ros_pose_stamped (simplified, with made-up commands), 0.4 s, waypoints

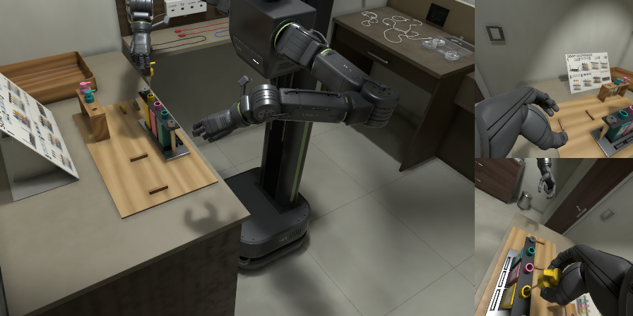R 463 -77 1056, 0 0 -100, 48 88 0, 26, tips 13 19 105, 20 57 106, 5 57 105, -8 36 47, -18 35 43. L 440 296 1060, 0 -65 -76, -100 -1 0, 36, tips 12 -15 104, 20 -63 106, 5 -63 106, -9 -34 56, -18 -33 50. Base. Camera 818 1045 1698, -41 -63 -66, -86 51 4
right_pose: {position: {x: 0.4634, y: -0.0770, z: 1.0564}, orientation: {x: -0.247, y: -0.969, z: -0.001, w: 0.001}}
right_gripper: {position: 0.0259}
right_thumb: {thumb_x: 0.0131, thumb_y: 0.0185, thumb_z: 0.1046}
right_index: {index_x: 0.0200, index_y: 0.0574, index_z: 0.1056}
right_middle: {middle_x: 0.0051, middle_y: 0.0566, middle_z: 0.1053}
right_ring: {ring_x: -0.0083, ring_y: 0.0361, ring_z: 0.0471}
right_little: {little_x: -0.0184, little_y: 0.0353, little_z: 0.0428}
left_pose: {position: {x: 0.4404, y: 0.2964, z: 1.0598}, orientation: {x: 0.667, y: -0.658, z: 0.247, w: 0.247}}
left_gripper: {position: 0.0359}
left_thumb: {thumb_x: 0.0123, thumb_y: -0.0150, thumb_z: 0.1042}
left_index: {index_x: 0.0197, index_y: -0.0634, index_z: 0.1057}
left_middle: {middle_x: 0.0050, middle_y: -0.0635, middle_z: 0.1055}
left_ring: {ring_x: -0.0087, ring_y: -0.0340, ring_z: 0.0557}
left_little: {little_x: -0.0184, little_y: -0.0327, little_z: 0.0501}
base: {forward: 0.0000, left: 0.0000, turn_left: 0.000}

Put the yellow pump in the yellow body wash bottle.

right_pose: {position: {x: 0.4623, y: -0.0773, z: 0.9970}, orientation: {x: -0.242, y: -0.970, z: -0.002, w: 0.002}}
right_gripper: {position: 0.0107}
right_thumb: {thumb_x: 0.0144, thumb_y: 0.0373, thumb_z: 0.0995}
right_index: {index_x: 0.0189, index_y: 0.0473, index_z: 0.1030}
right_middle: {middle_x: 0.0046, middle_y: 0.0488, middle_z: 0.1029}
right_ring: {ring_x: -0.0084, ring_y: 0.0359, ring_z: 0.0468}
right_little: {little_x: -0.0180, little_y: 0.0349, little_z: 0.0427}
left_pose: {position: {x: 0.4405, y: 0.2963, z: 1.0597}, orientation: {x: 0.667, y: -0.659, z: 0.247, w: 0.247}}
left_thumb: {thumb_x: 0.0128, thumb_y: -0.0143, thumb_z: 0.1050}
left_middle: {middle_x: 0.0050, middle_y: -0.0642, middle_z: 0.1055}
left_little: {little_x: -0.0182, little_y: -0.0327, little_z: 0.0502}
